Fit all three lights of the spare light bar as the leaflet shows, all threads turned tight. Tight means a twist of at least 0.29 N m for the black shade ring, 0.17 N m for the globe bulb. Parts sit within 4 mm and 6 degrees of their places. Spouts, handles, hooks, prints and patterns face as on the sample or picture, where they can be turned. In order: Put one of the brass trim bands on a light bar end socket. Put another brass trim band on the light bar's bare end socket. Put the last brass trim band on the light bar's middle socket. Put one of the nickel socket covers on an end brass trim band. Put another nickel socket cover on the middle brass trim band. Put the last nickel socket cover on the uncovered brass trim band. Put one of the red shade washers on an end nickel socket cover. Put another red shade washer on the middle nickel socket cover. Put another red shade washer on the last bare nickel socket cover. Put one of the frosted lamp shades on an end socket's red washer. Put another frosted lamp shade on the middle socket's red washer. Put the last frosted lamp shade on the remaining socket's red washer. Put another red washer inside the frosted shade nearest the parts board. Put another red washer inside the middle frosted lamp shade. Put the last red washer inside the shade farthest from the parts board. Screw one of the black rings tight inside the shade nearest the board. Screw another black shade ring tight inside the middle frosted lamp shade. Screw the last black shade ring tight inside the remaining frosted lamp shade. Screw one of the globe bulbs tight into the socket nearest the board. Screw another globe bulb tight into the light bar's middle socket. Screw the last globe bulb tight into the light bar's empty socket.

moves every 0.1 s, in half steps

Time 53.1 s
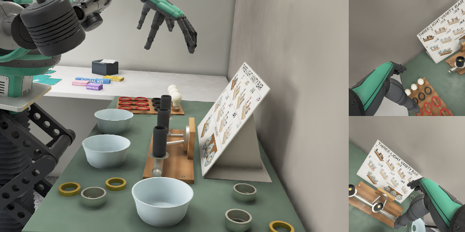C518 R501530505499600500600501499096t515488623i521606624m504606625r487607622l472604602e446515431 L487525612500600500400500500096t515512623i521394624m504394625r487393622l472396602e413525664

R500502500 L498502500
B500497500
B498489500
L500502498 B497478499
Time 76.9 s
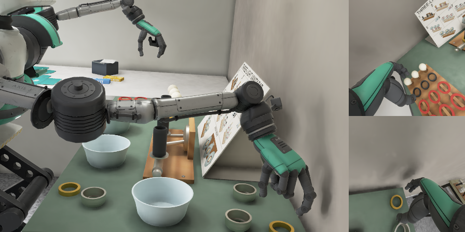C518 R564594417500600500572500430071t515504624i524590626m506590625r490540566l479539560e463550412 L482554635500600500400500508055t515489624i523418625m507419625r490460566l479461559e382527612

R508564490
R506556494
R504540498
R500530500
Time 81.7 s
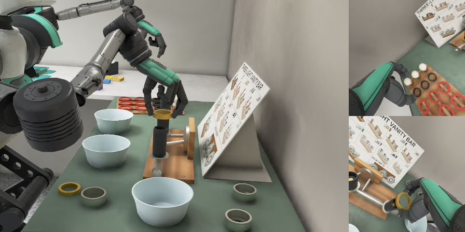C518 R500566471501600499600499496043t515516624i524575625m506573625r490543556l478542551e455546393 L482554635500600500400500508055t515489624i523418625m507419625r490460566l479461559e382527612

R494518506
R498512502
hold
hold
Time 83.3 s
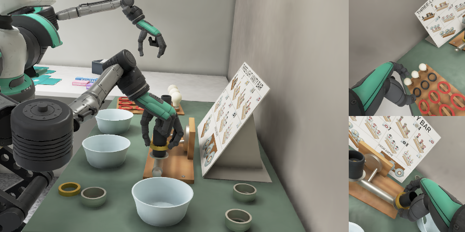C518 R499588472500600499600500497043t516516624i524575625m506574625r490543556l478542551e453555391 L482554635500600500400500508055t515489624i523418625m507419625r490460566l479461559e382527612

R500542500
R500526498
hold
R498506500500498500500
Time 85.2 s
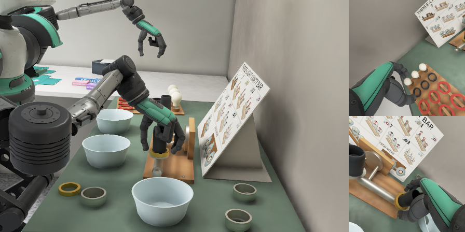C518 R499589472500600500600500498056t515511625i523582626m506582626r490540563l478540556e452555391 L482554635500600500400500508055t515489624i523418625m507419625r490460566l479461559e382527612

R498412500r500500502l500500502
R500398500r500500502
R500394500l501500502
R500394500e515438515
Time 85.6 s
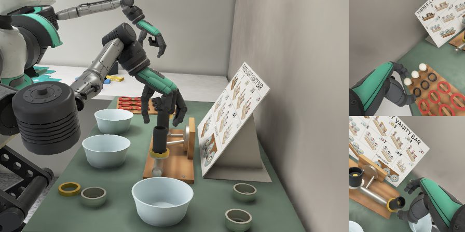C518 R499568472500600500600500498056t515511625i523582626m506582626r490540566l478539558e455546393 L482554635500600500400500508055t515489624i523418625m507419625r490460566l479461559e382527612

R500396500e506414508
R498406500l500500501e500412506
R498420500e494420504
R498446500e494446504
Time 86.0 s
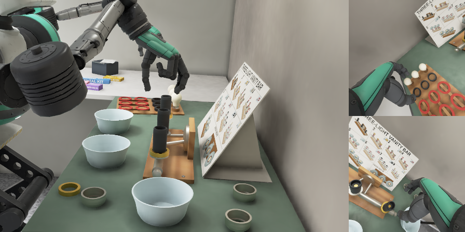C518 R499549472500600500600500498056t515511625i523582626m506582626r490540566l478539559e455530394 L482554635500600500400500508055t515489624i523418625m507419625r490460566l479461559e382527612

R500466500e496468504
R502484500
hold
R500500498
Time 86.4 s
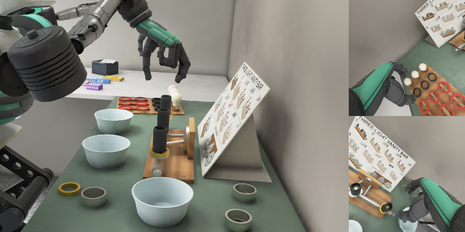C518 R499543472500600500600500498056t515511625i523582626m506582626r490540566l478539560e455526395 L482554635500600500400500508055t515489624i523418625m507419625r490460566l479461559e382527612

hold
hold
hold
hold
R498504502502502502500
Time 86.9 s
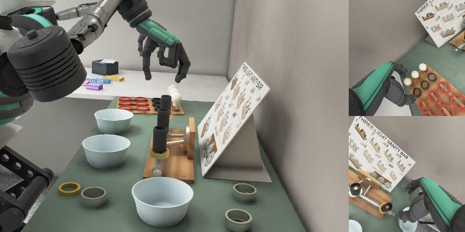C518 R499543472500600500600500498056t515511625i523582626m506582626r490540566l478539560e455526394 L482554635500600500400500508055t515489624i523418625m507419625r490460566l479461559e382527612

R494506508506502504500
R491510516512500508500e498498496
R485516523520502511500e496498494
R477518529527504515500e494498490
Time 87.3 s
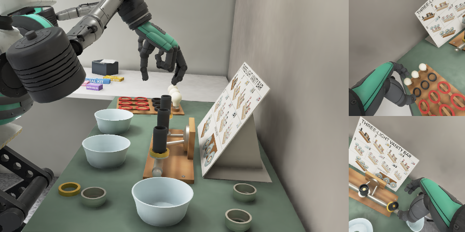C518 R496545476494599511600507496056t515511625i523582626m506582626r490540566l478539560e455526394 L482554635500600500400500508055t515489624i523418625m507419625r490460566l479461559e382527612

R469520535533506521500e494502488
R464520541537506527500e494504488
R458518546543510532500e491506484
R450512552548516540500e491506484
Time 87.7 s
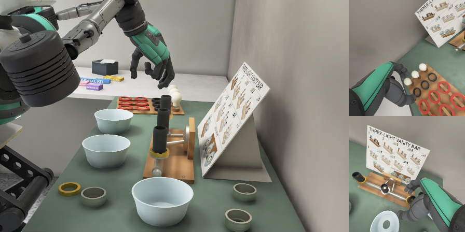C518 R488548486476589538596528495056t515511625i523582626m506582626r490540566l478539560e453527391 L482554635500600500400500508055t515489624i523418625m507419625r490460566l479461559e382527612

R442504554552520548500e491508484
R438494556556524556500e489508482
R438482554559530566500e487508480
R440468550559534578500e483508475
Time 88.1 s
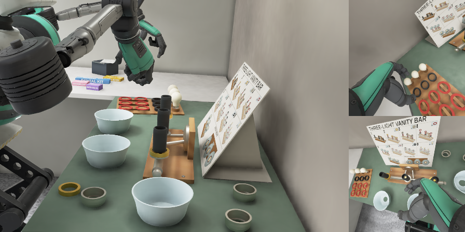C518 R475544499457552574575566497056t515511625i523582626m506582626r490540566l478539560e451529387 L482554635500600500400500508055t515489624i523418625m507419625r490460566l479461559e382527612

R446454546560540588500e483508477
R458444540558544598500e483510479
R473436531554546610500e481512475
R493428518553548620500e479510475
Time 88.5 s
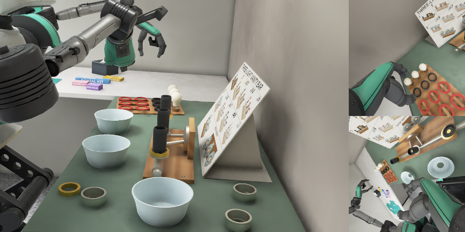C518 R468532507467496594524596512056t515511625i523582626m506582626r490540566l478539560e447531382 L482554635500600500400500508055t515489624i523418625m507419625r490460566l479461559e382527612

R514430505549550628500e477514471
R536438493547552636500e477518473
R555448482548550644500e477514477
R567450471550546642500e477510477
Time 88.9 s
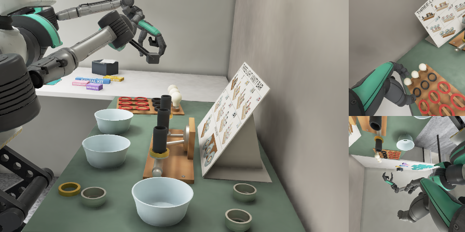C518 R479516505537460584442560554056t515511625i523582626m506582626r490540566l478539560e443534377 L482554635500600500400500508055t515489624i523418625m507419625r490460566l479461559e382527612

R571432461555544628500e477500479
R564412453558542612500e479490483
R556410446558542600500
R548428440556540596500
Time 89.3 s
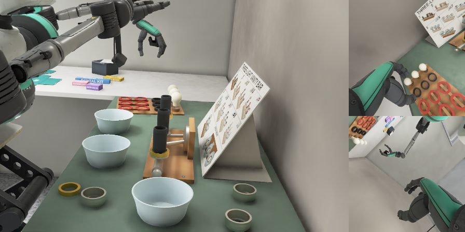C518 R494500494583482552445482582056t515511625i523582626m506582626r490540566l478539560e438532373 L482554635500600500400500508055t515489624i523418625m507419625r490460566l479461559e382527612

R540452436552536596500e484486489
R528478437548534596500
R512500439544534594500
R494512442540534589500
